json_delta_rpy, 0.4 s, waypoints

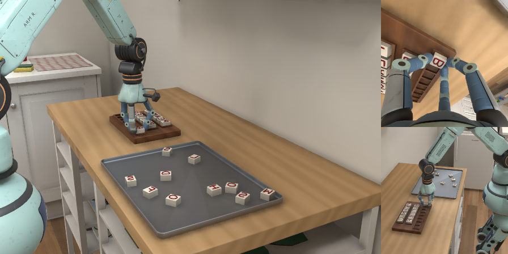R 432 268 925, -1 0 -100, -100 0 1, 21, tips 0 -35 147, 9 5 147, -10 5 148. Base. Camera 1 -952 1377, 43 84 -33, 89 -46 -1

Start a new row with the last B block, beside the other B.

{"arm": {"position": {"x": 0.0, "y": -0.3, "z": 0.1}, "rotation": {"roll": -0.1, "pitch": 0.4, "yaw": -0.8}, "grip": 0.20, "thumb": {"thumb_x": 0.0, "thumb_y": -6.0, "thumb_z": 0.0}, "index": {"index_x": 3.0, "index_y": 1.0, "index_z": 0.0}, "middle": {"middle_x": -2.0, "middle_y": 1.0, "middle_z": 0.0}}, "base": {"forward": 0.3, "left": 0.1, "turn_left": 0.0}}
